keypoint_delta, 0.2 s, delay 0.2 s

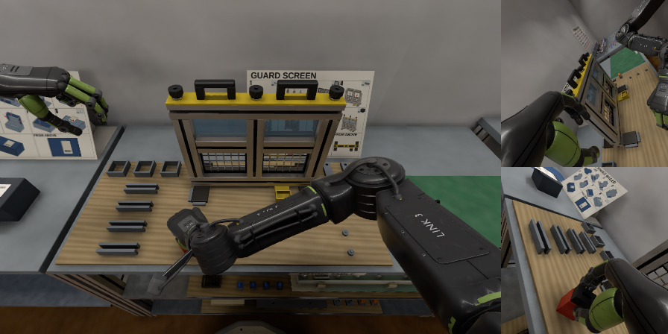R -162 557 245, -12 98 13, -65 -18 74, 21, tips 15 29 124, 24 65 125, 7 65 125, -9 40 61, -21 40 56. L -319 283 364, 32 94 12, -88 34 -32, 43, tips 15 -18 125, 24 -76 125, 6 -75 125, -10 -41 66, -22 -39 60. Base. Head 0 49. Camera 625, 0 75 66, 100 0 0

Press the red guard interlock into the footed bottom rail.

R500491501490498511510503489t502516496i499492498m500494497r500501496l500501497 L500500500495502499503499501t500500500m500500500r500500499l500500500 B500500500
